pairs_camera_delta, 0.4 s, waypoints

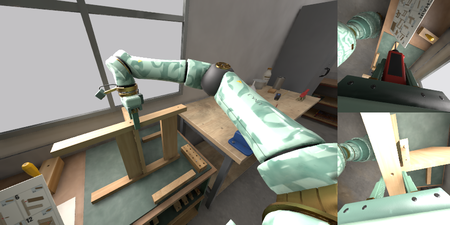R -133 42 447, 5 88 47, -53 -37 76, 44. L -442 53 157, 20 71 67, -68 -39 62, 42. Base. Head -31 32. Camera 655, 0 -85 -53

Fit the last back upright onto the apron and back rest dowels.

R: position x=-13 y=-5 z=+13 rotation rx=-0.5 ry=+0.2 rz=+0.7 grip=-10 | L: position x=+0 y=-1 z=-1 grip=-10 | base forward=+0 left=+0 turn_left=+0.0
